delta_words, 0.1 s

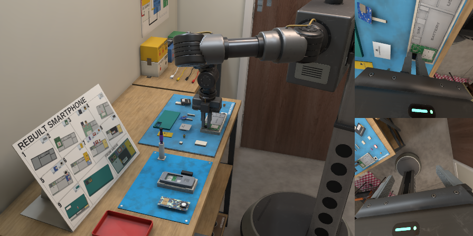R 398 409 1734, 0 100 0, 53 0 85, 110. L 118 787 1318, 0 100 0, 95 0 -31, 12. Camera 1644, 0 50 87, 100 0 0

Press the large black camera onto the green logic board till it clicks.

R right 0 L down 6 tipright 1 close 10
